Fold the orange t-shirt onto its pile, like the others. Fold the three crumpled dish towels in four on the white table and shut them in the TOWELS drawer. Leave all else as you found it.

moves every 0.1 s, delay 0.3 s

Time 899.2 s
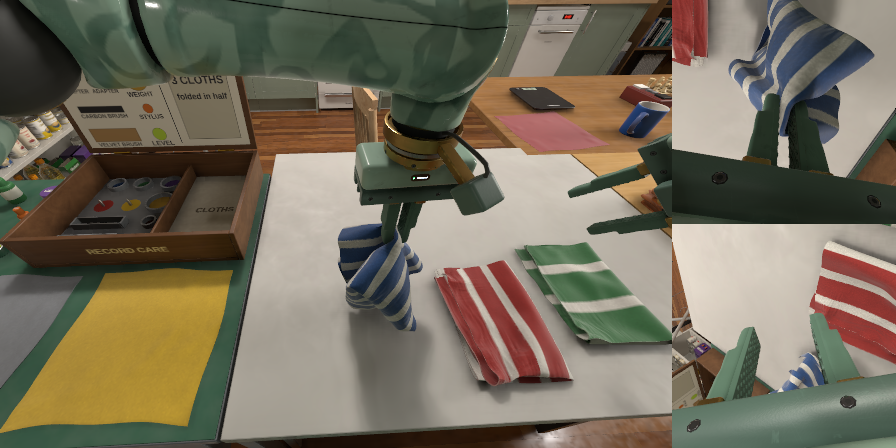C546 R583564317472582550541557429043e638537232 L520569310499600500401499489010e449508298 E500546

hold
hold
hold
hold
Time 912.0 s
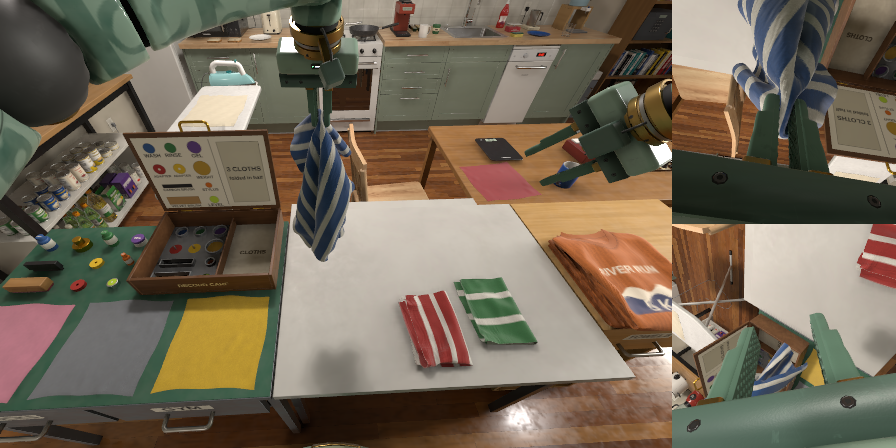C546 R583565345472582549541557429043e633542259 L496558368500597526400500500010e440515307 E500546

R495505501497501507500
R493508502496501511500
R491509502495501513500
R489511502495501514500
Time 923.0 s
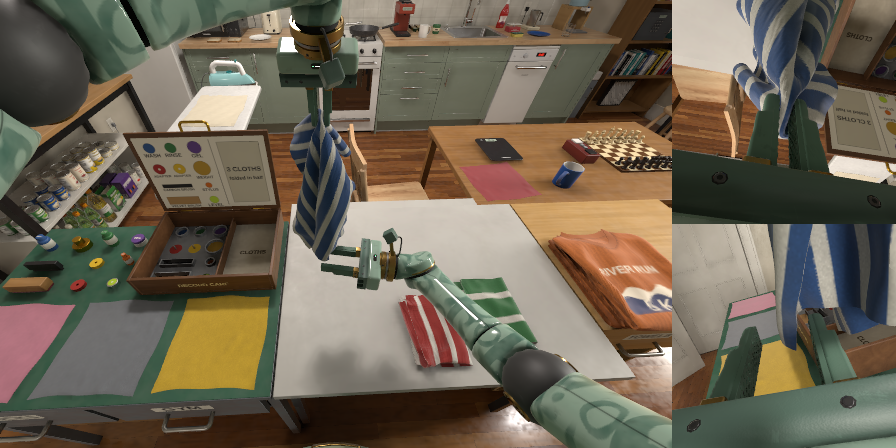C546 R493628347401500514514500599040e569604275 L496558368500597526400500500010e440514307 E500546

hold
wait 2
R500499499501500500494
hold
R500500499500500500500
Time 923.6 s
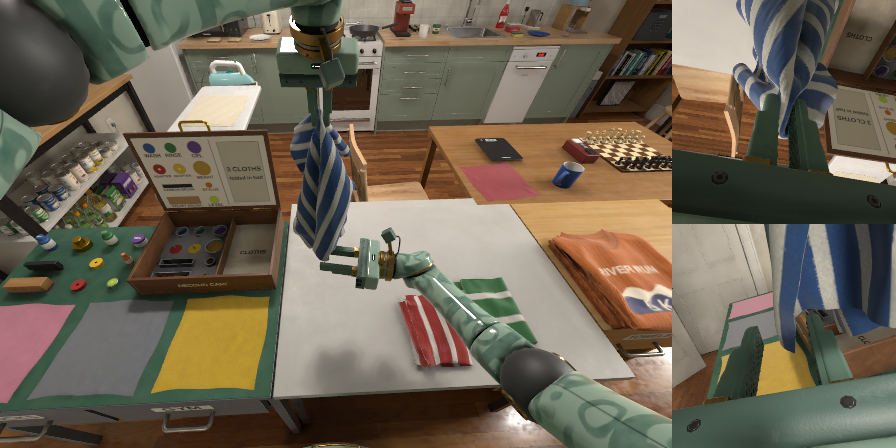C546 R492629348401500514514501599037e569604276 L496558368500597526400500500010e440514307 E500546

hold
R500500500500500500492
R500499500
hold
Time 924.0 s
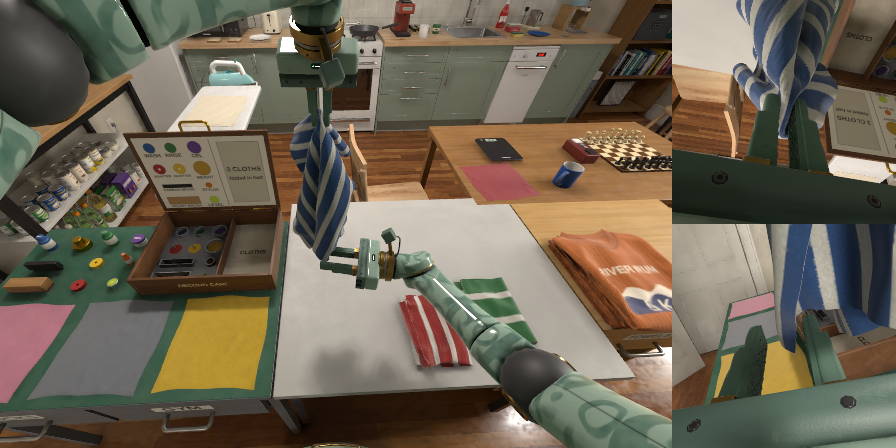C546 R492629347401500514514500599031e569604276 L496558368500597526400500500010e440514307 E500546

hold
R500500499500500500493
hold
R500499499500500500484
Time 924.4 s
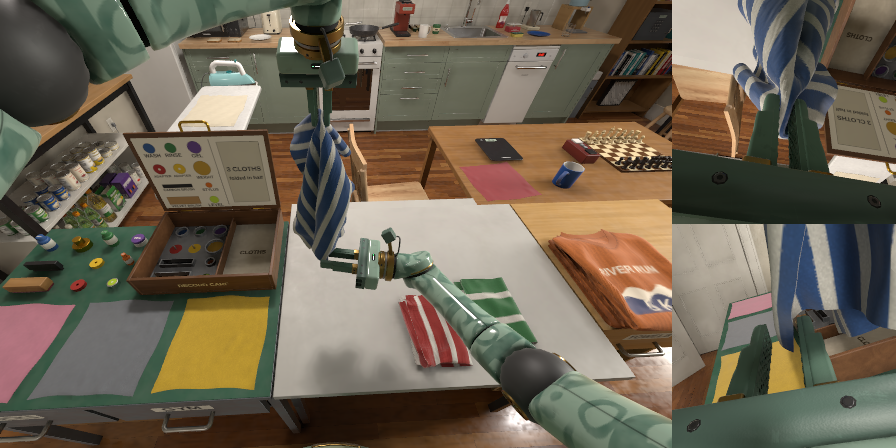C546 R492628348401500514514500599023e569604276 L496558368500597526400500500010e440514307 E500546

R500499500
hold
hold
hold
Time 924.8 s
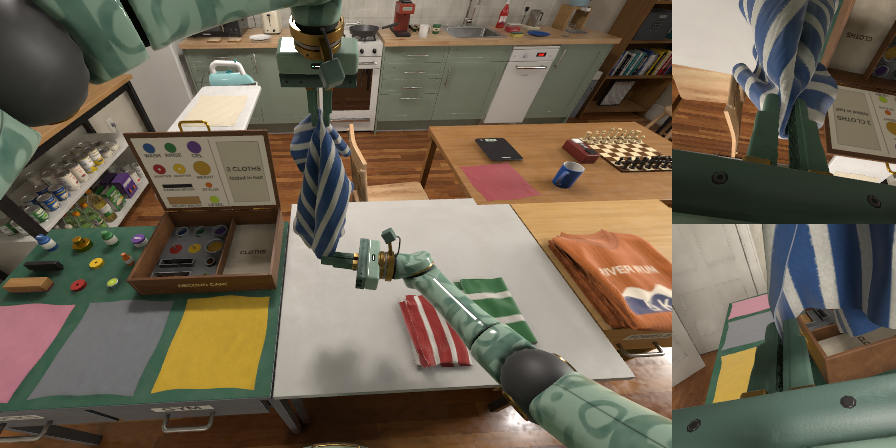C546 R492629348401500514514500599002e569604276 L496558368500597526400500500010e440514307 E500546

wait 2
Re507497503
Re512493507
Re513491508
Re512491509
R502498500500502499500 L499500499
R504494501499505498500 L498500499501502499500
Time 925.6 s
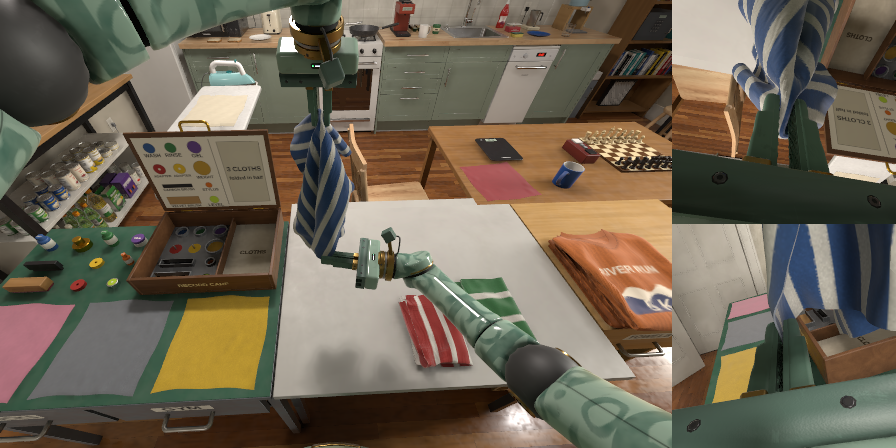C546 R492628348401500514514500599002e571603277 L496558368500597526400500500010e440514307 E500546

R505489501498509497500 L497499499503503498500
R508485502497512496500 L495500498504504497500
R509483502497514495500 L494501499505504497500
R509482503496515495500 L494501500505504496500
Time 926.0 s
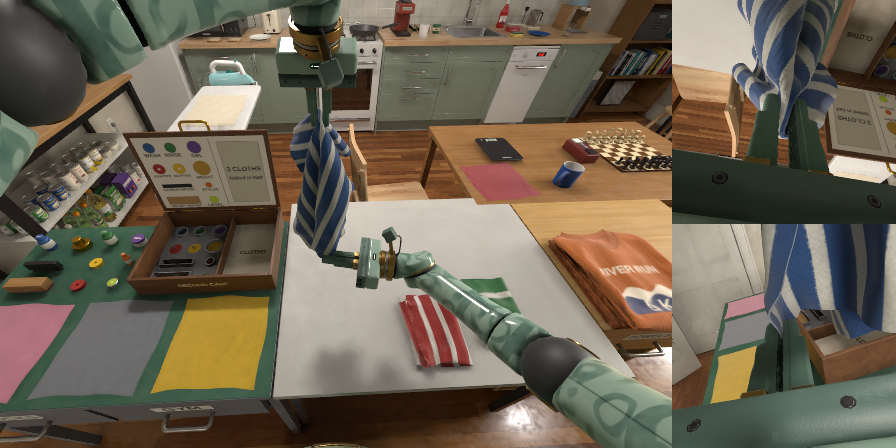C546 R493628348402501517517501598002e577601278 L495558368501596527400500501010e439515307 E500546

R508482504497515496500e528490496 L495501500505504496500
R508483504497515496500e529481504 L495501499504505497500
R507481504497515496500e531467518 L494502499504505497500
R505479504497514496500 L494502499505504497500
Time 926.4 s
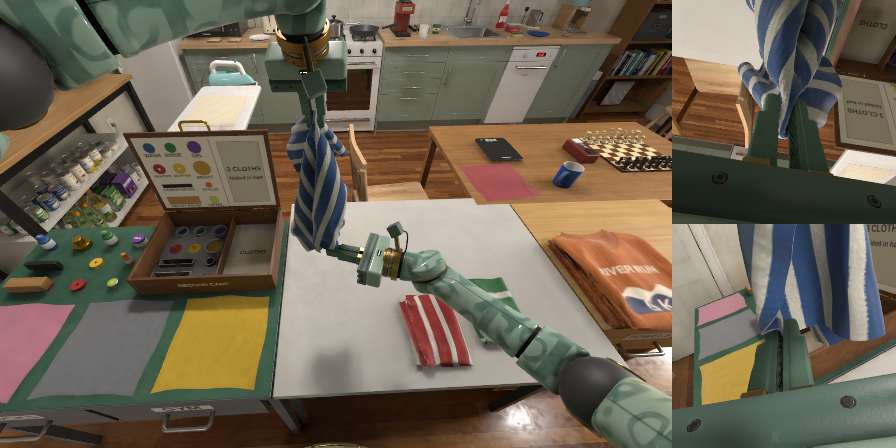C546 R496621349407509535536503593002e588601272 L493558368507594533400505507010e431516307 E500546

R507481504497514496500 L494503500505504497500
R509483505496515496500 L494502500505505497500
R509484505496516495500 L494502499505505496500
R508484505496515494500 L494502499505505496500
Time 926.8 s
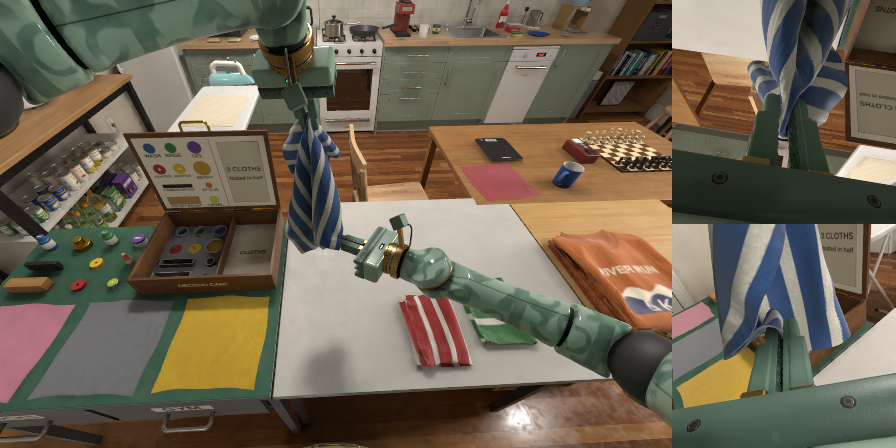C546 R499613350417516553555505584002e600588279 L491559368514591539401509514010e423518307 E500546

R507484505496515494500 L493503499505505496500
R507483506496515495500 L493503499506506496500
R507483506497515495500 L492505499507506495500
R507483506497515495500 L492505500508506495500
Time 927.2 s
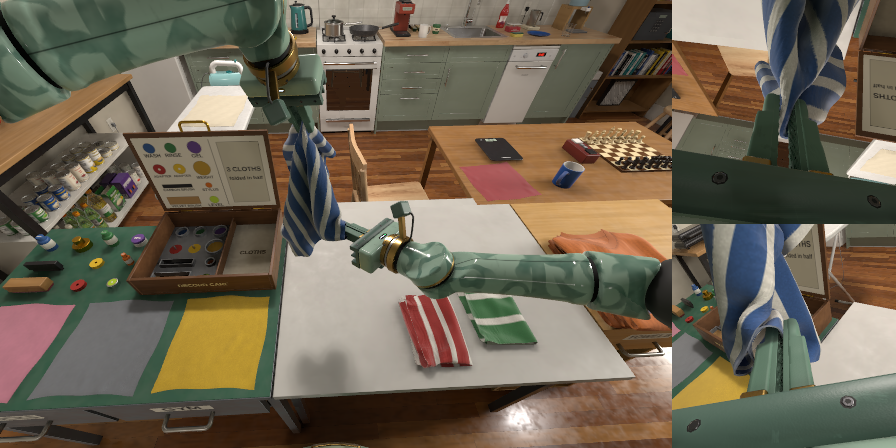C546 R503606352432524569572505569002e604569290 L488560368521587544403513522010e415522306 E500546

R506483506496515495500 L491506500507507495500
R507482507496515496500 L491506499507507495500
R506482507496515496500 L491508499507507495500
R506482507497515495500 L492508500507506495500
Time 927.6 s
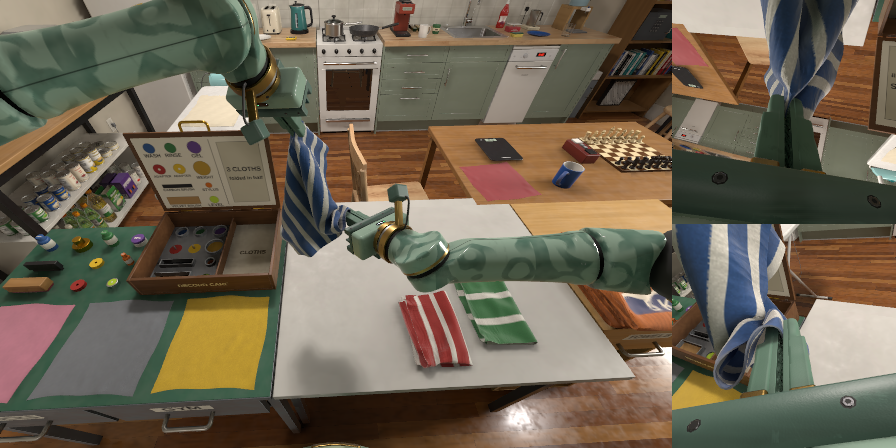C546 R506599355450532580585502552002e601562295 L485562368531581550406517531003e406528303 E500546

R506482507497515495500 L492508500507506495500
R505481508496516495500 L492508499508507495500
R504480508496516496500 L493509499508507496500
R503479507497515496500 L494510500507507495500
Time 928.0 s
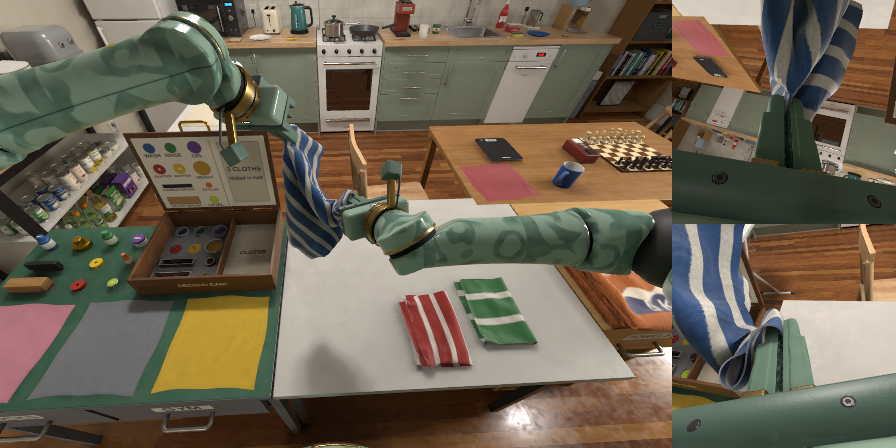C546 R509592358470539587594498533002e595559299 L482565368542573554411520542003e397536299 E500546

R502478507495513497500 L495510500507507495500
R501476507492510499500 L496510499509508494500
R500473508489507501500 L497511498510509493500
R500471509487505503500 L497513498510510493500
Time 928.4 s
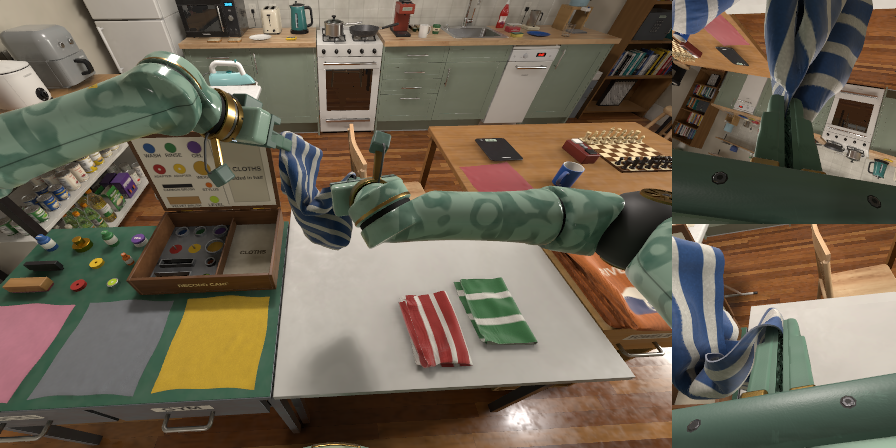C546 R510583361492545589599493512002e586557304 L479569368553563557418521553003e391543295 E500546

R500469509486504504500 L497514498510510493500
R500468509486503505500 L497514498510510493500
R500467508486504505500 L498514497510510493500
R499468506486504505500 L499514497510510493500
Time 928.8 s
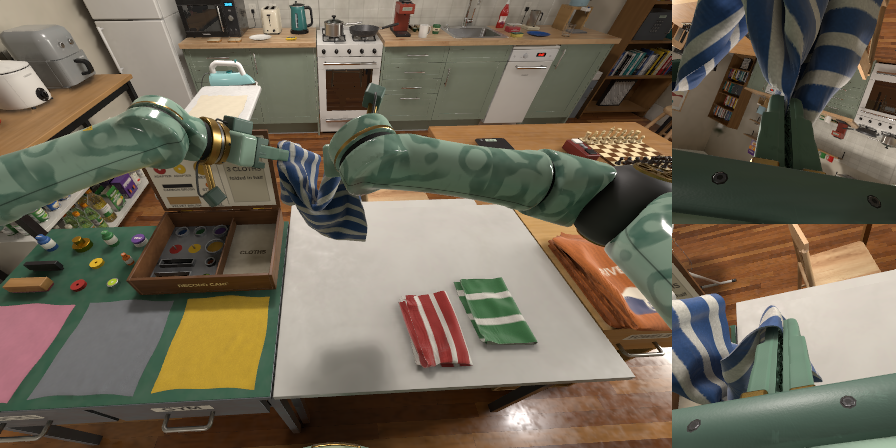C546 R511572365502558581600495502002e580550307 L477574367565550557427520565003e386551289 E500546

R500471504487504505500 L499513498510509493500
R500475503488504505500 L500512498510509494500
R500477501489507506500 L501510498509508495500
R499478499490509507500 L502509498508507495500
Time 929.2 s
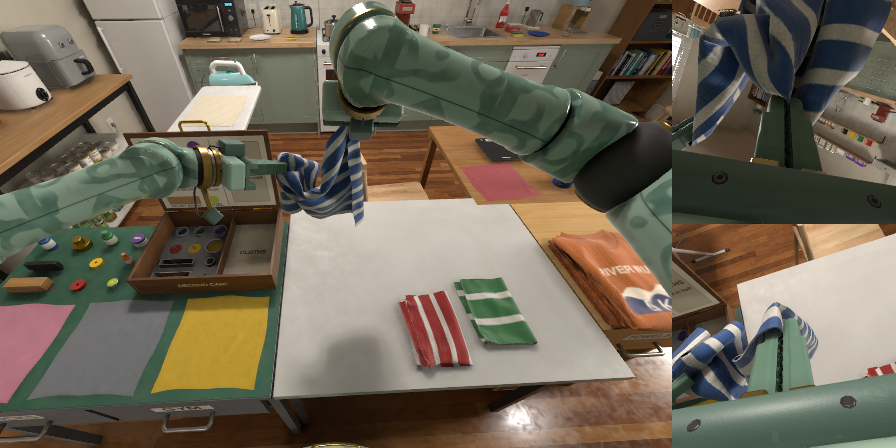C546 R511559369501574568600502496002e575539309 L476580367578534553439518577003e383559285 E500546

R498479499492510508500 L503507498507506496500
R498480499492511508500 L503506498506505496500
R498480499492511508500 L504506499506505496500
R497481499492511508500 L504506499506505496500
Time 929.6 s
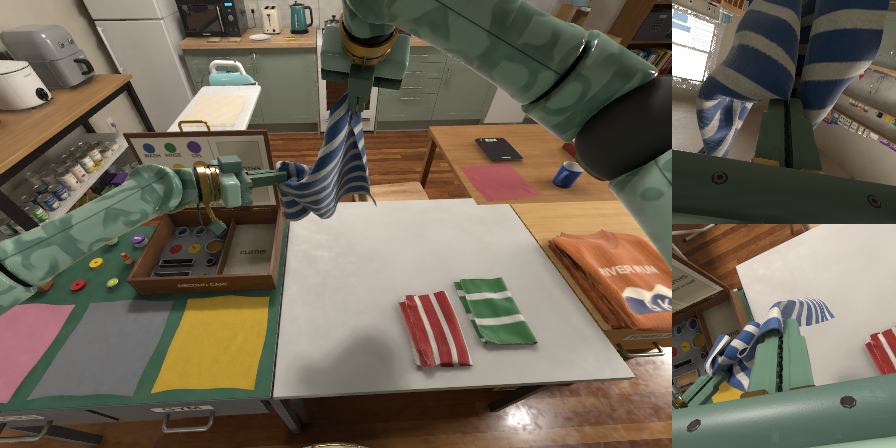C546 R510549370500584554599509486002e570529309 L476584366585521548449512585003e387573281 E500546

R497483499492511508500 L504506498506505496500
R497485500492511507500 L503507498506505496500
R497488499492511507500 L503509498506506497500
R498491499493511508500 L502510498506506497533
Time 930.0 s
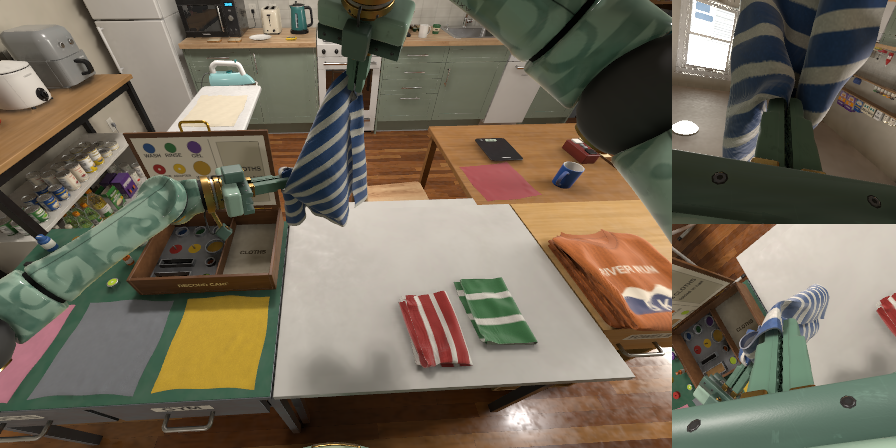C546 R509541370497590544593518469002e564522308 L477587366590512543456508589003e392582279 E500546

R500494500494509507500 L500515496505504497500
R500496500496506505500 L496521493503502498500
R500498499498503502500 L495518493501502499500e509513492
L497510496
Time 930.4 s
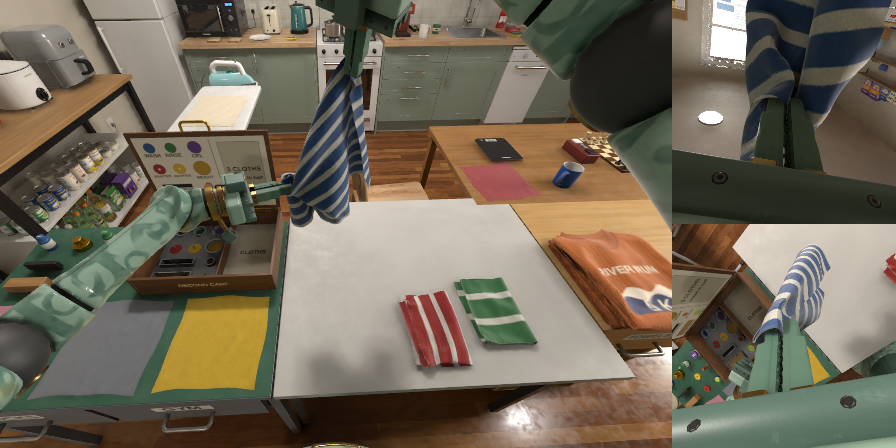C546 R508536370494594535585523452002e559516307 L478591365593503536464502593017e399589279 E500546

hold
hold
L493505497
L482513492e499508488
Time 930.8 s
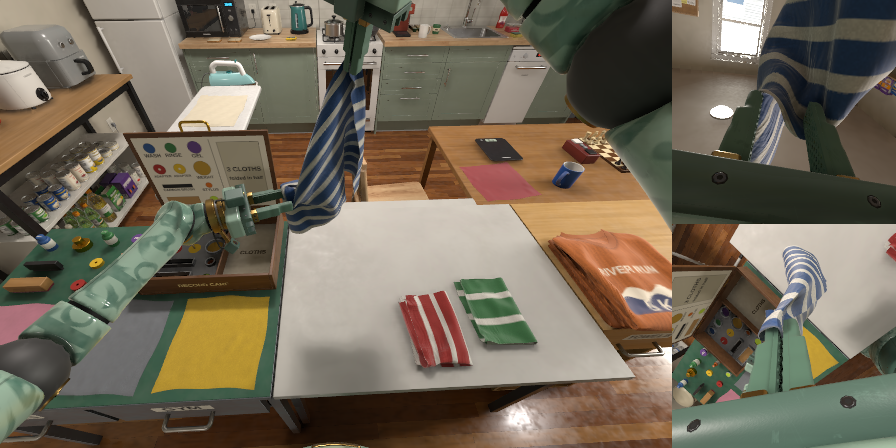C546 R508535370492595531581524447002e558515307 L476597363594500534466500594035e402594276 E500546

L476515490
L479509492
L487504496e498503494
L495502498
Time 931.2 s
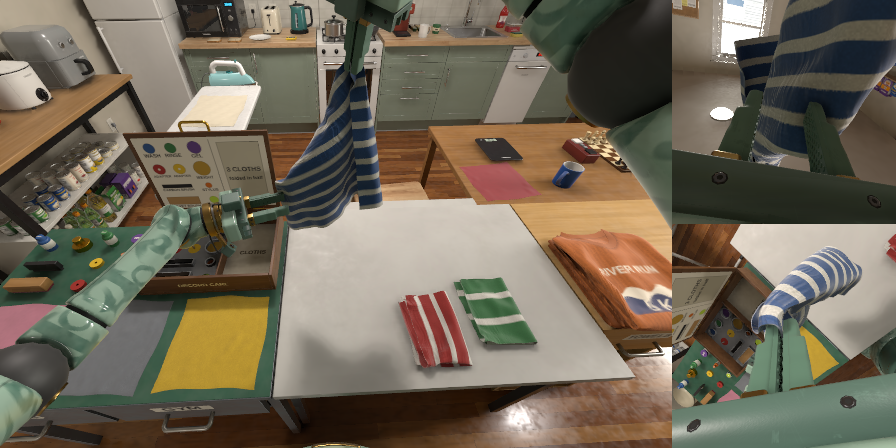C546 R508535370492595531581525447002e558515307 L473600362594500534466500594036e402595274 E500546

hold
hold
hold
hold
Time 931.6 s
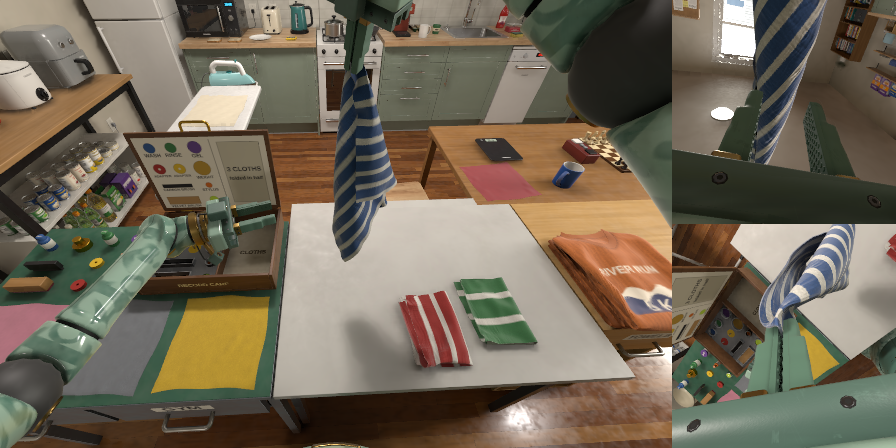C546 R508535370492595531581525447002e558515307 L467603360594500534466500594036e401597271 E500546

hold
hold
hold
hold
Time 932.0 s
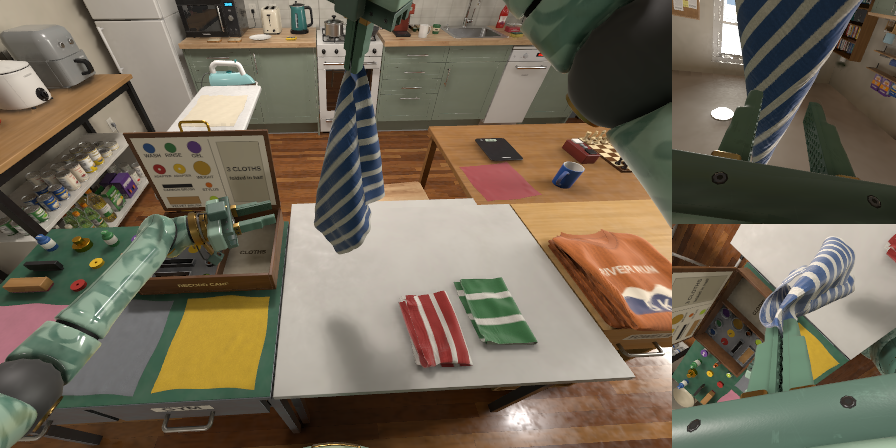C546 R508535370492595531581525447002e558515307 L467603360594500534466500594036e401597271 E500546

hold
hold
hold
hold
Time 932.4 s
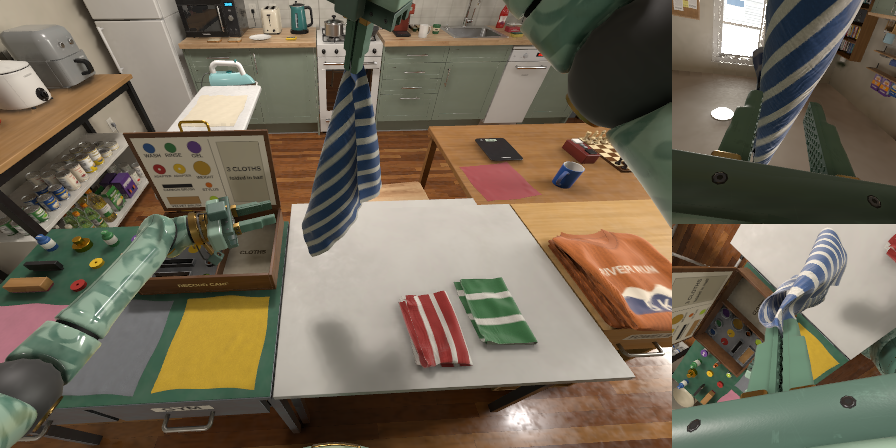C546 R508535370492595531581525447002e558515307 L467603360594500534466500594036e401596271 E500546

hold
hold
hold
hold
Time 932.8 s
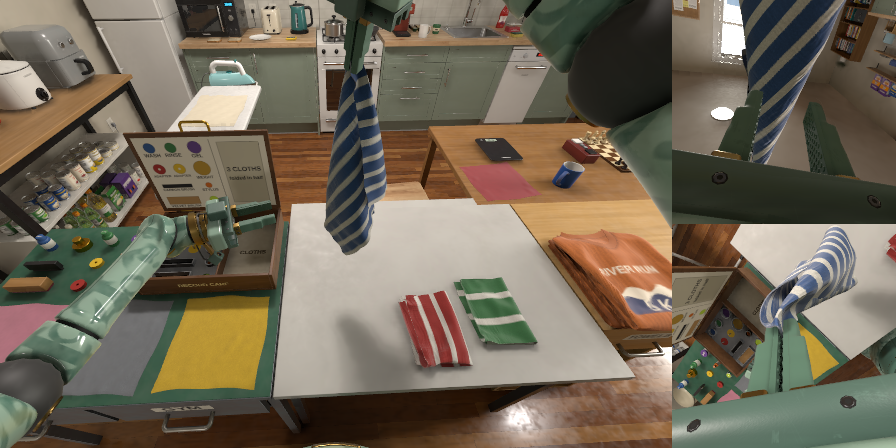C546 R508535370492595531581525447002e558515307 L467603360594500534466500594036e401596271 E500546

hold
hold
hold
hold
